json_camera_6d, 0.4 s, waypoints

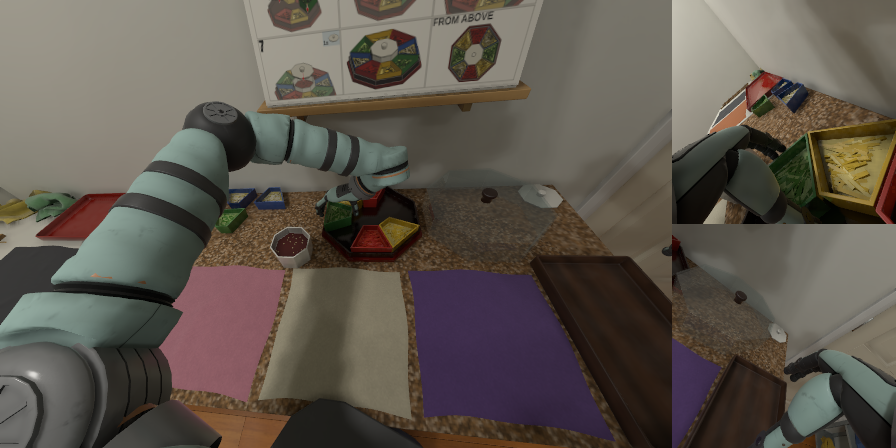R 426 70 265, 11 66 74, 42 -71 57, 81, tips 13 -10 103, 18 89 104, 3 89 105. L 8 -32 594, 1 55 84, 100 6 -5, 78, tips 12 6 104, 18 -85 105, 3 -84 105. Base. Head 26 36. Camera 1264, -11 -66 -74
{"right": {"position": [0.426, 0.070, 0.265], "rotation": [-0.900, -0.253, 0.354, 0.422, -0.706, 0.569], "gripper": 0.081, "thumb": [0.013, -0.010, 0.103], "index": [0.018, 0.089, 0.104], "middle": [0.003, 0.089, 0.105]}, "left": {"position": [0.008, -0.032, 0.594], "rotation": [0.077, -0.834, 0.547, 0.997, 0.057, -0.055], "gripper": 0.078, "thumb": [0.012, 0.006, 0.104], "index": [0.018, -0.085, 0.105], "middle": [0.003, -0.084, 0.105]}, "base": [0.000, 0.000, 0.000], "head": [0.451, 0.621]}

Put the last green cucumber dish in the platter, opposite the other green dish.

{"right": {"position": [0.426, 0.070, 0.265], "rotation": [-0.900, -0.253, 0.355, 0.422, -0.707, 0.568], "gripper": 0.081, "thumb": [0.013, -0.010, 0.103], "index": [0.018, 0.089, 0.104], "middle": [0.003, 0.089, 0.105]}, "left": {"position": [0.001, -0.049, 0.574], "rotation": [0.102, -0.830, 0.549, 0.994, 0.071, -0.079], "gripper": 0.078, "thumb": [0.012, 0.006, 0.104], "index": [0.018, -0.085, 0.105], "middle": [0.003, -0.085, 0.105]}, "base": [0.000, 0.000, 0.000], "head": [0.450, 0.621]}
